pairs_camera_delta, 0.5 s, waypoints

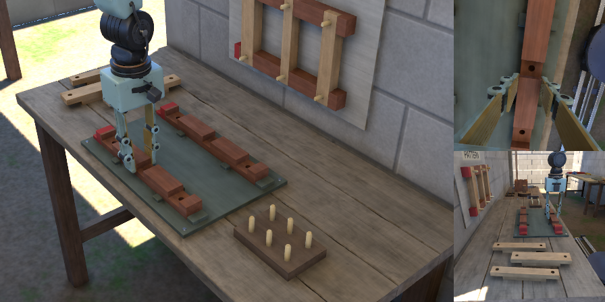R -211 16 1456, 0 82 57, -77 36 -52, 43. Camera 1693, 0 -82 -57

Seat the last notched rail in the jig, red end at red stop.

position x=+0 y=+2 z=+2 rotation rx=-0.1 ry=+0.4 rz=+0.2 grip=+28
